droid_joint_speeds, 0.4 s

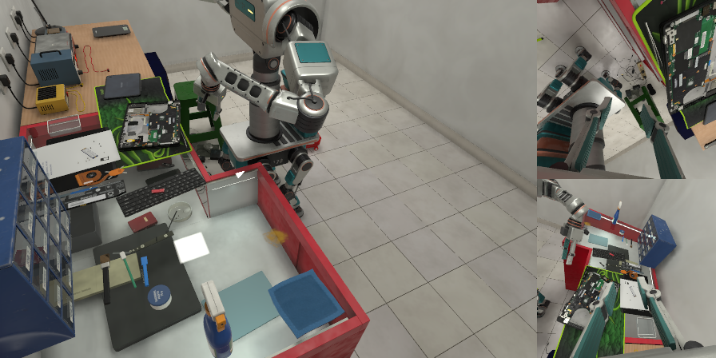R joints 98 39 -58 91 -90 84 -82, 596 -83 1281, 21 82 -54, 84 14 53, 40. L joints 38 67 -35 131 126 -98 -57, 385 244 911, -4 -49 -87, 65 -68 35, 54. Torso joints 268. Camera 670 1339 1595, -33 -65 -68, -90 43 3

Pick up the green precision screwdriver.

[0.00, 0.00, 0.00, 0.00, 0.00, 0.00, 0.00, 0.72, -0.43, 0.01, -0.17, 0.03, -0.37, 0.09, -0.32, 0.62, 0.000]
